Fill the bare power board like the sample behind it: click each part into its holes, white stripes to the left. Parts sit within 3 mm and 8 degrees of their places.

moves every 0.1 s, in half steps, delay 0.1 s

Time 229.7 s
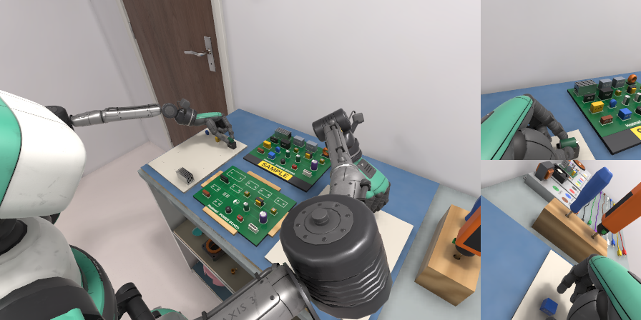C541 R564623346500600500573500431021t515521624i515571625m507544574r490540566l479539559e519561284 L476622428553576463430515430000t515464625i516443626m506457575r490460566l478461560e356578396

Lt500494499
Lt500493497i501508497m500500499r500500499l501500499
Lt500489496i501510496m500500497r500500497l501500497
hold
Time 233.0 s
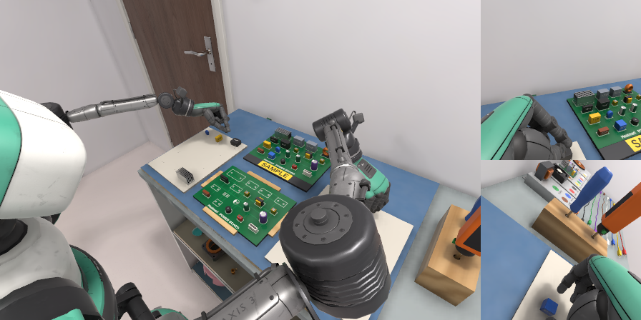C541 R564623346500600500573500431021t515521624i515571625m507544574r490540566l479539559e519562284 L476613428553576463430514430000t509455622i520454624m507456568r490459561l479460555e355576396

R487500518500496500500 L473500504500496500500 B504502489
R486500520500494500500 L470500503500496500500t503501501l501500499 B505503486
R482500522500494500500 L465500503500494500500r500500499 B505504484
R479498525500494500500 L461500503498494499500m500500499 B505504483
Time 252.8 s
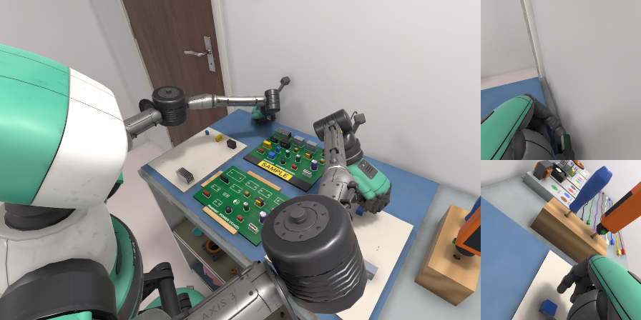C541 R565623346500600500572500430021t515521624i515571625m507544574r490540566l479539559e514563285 L516634474534586538574501432008t516469623i516436625m507456569r490459561l478461555e439579412

hold
hold
L500496500t499499501i499502501m499500506r500501505l500501505
L498492499
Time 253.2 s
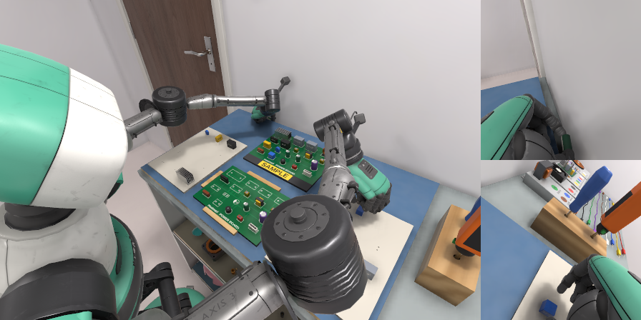C541 R565623346500600500572500430021t515521624i515571625m507544574r490540566l479539559e514563285 L516634474534586538574501432007t516469624i516436625m507457569r490459562l478460556e439579412

L498488499
L497484496t500497499i500503499m500500501r500500501l501500500
L495482493t501494498i501505498m500500497r500500497l501500497
L489482490t501494499
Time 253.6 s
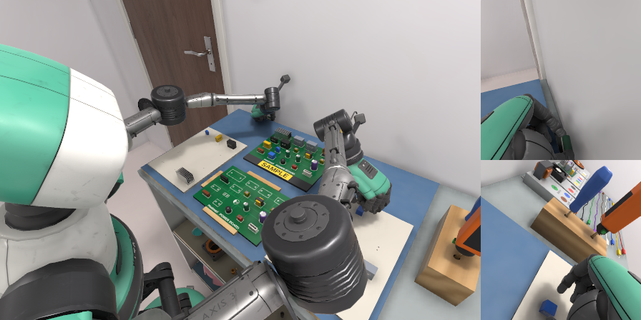C541 R565623346500600500572500430021t515521624i515571625m507544574r490540566l479539559e514563285 L516631473534586538574501432007t515469624i515436625m506457573r490460565l479461559e438578413

L481484484i501506499m500500497r500500497e475484514
L473488473m500500497r500499498l500499498e469480518
L464492464t500493499m500500497r500499498e458488521
L462494459t500492498m500500497r500499498l500499498e454494520
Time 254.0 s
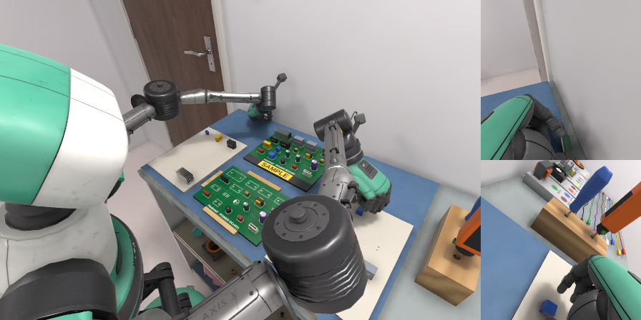C541 R565623346500600500572500430021t515521624i515571625m507544574r490540566l479539559e514563285 L511628468534586538574501432008t515470625i515436626m506456569r490460562l479460556e431575416

L465498462t500493498r500499498e461498516
L472498470t501494499i501505499e472496511
L484500483t501495499i500504499m500500501r500499500
Lt501496499r500500501l500500501
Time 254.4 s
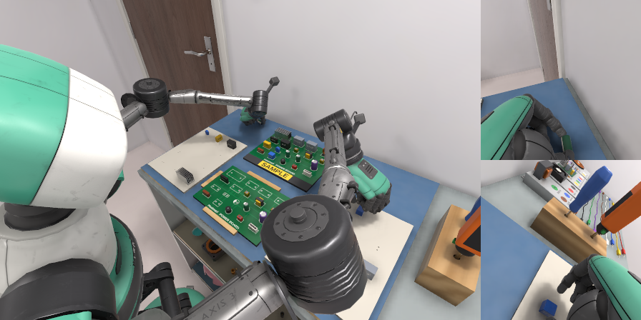C541 R565623346500600500572500430021t515521624i515571625m507544574r490540566l479539559e514563285 L505628462534586539574501432008t515469625i516436626m506456568r490459560l479460554e424574419

Li500503499m500500502r500500502l500501502
Lm500500502
L498496499t500496499m500500502r500501502
L493482496500504500500t500495499i500505499l501500501
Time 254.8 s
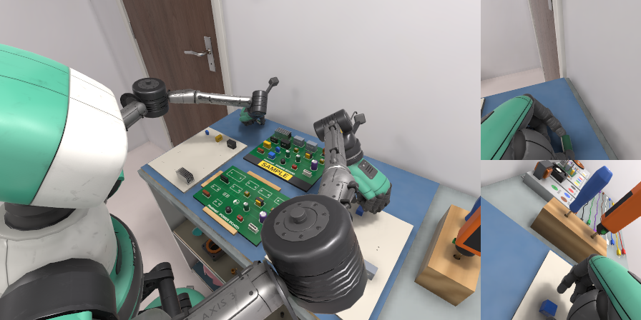C541 R565623346500600500572500430021t515521624i515571625m507544574r490540566l479539559e514563285 L505628462534586538574501432008t515469625i515435626m506457570r490459562l478461556e424574419

L483466489501512498500t501493498i501507498r499500500l501500500
L455466473502532496500i501508498m500500498r499499498l500499499
L428472455503554495500m500500497l500499498
L408482443502568492500t501493498r500499497
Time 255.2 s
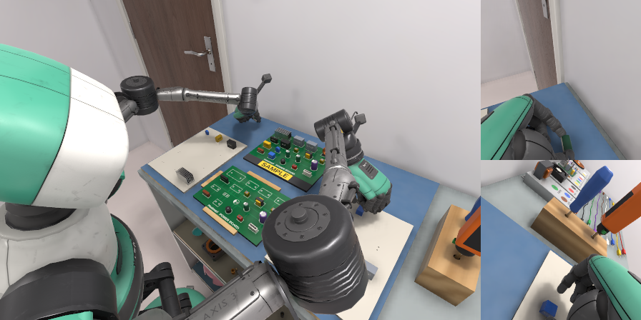C541 R565623346500600500572500430021t515521624i515571625m507544574r490540566l479539559e514563285 L497622457543584531558501418008t515469625i515436626m506456569r490459561l478460556e407573422

L399488434503578490500m500499498l500500498
L393496428501582489500
L392500426498584490500e290534410
L398502431498582490500e316532385
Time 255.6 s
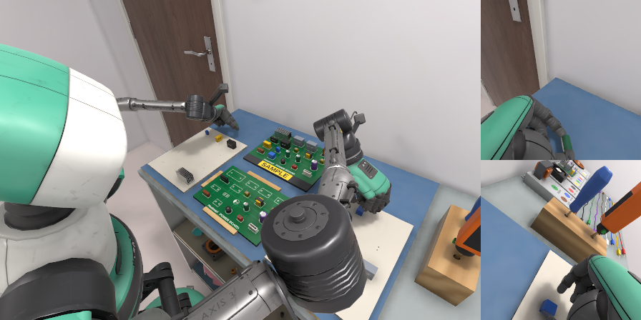C541 R565623346500600500572500430021t515521624i515571625m507544574r490540566l479539559e514563285 L476620443558581503505500400008t515469625i515436626m506456567r490458559l478460554e364578412

L405504435498580490500e357514379
L414504444498572490500e396466394
L428508457498558490500e435444420
L441506470497546492500e462446445
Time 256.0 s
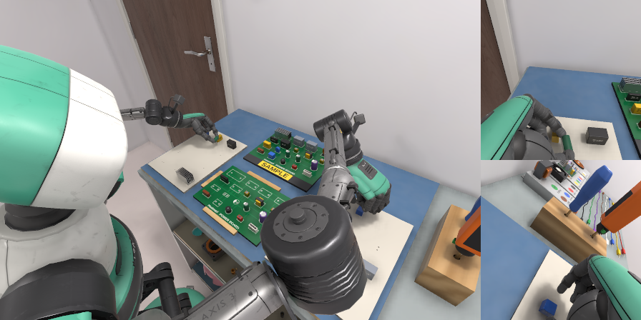C541 R565622345500600500572500430021t515521624i515571625m507544574r490540566l479539559e514563285 L459621429556578473456500410008t515469625i515436626m506456567r490458559l478460554e341574391

L445510475498542495500e474486458
L455514478498536495500e480518468
L468524479497528496500e486534479
L479526487498518499500e494528490
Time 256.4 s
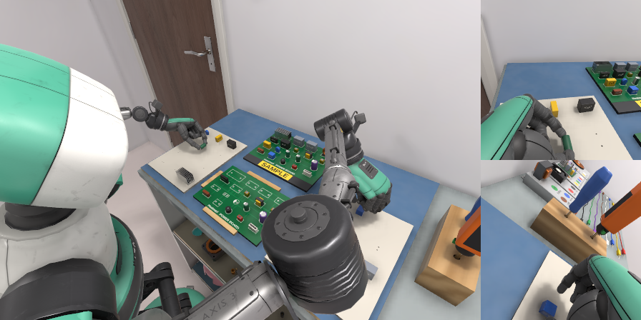C541 R565623346500600500572500430021t515521624i515571625m507544574r490540566l479539559e514563285 L449625423550576458435500424008t515469625i515436626m506456567r490458559l478460554e337575384

L491514496
hold
hold
hold
L500502500
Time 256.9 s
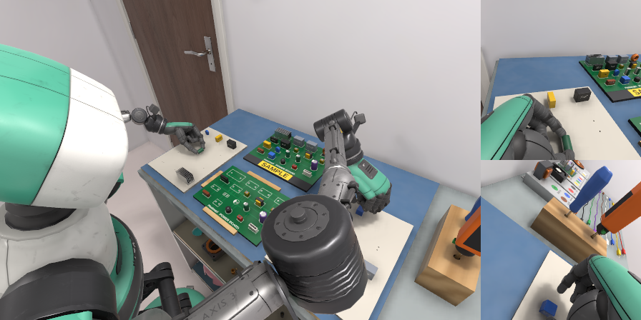C541 R565623346500600500572500430021t515521624i515571625m507544574r490540566l479539559e514563285 L448627422548576456432500426008t515469625i515436626m506456567r490458559l478460554e337577384

L500504500
L500504500
L500502500
L500502500
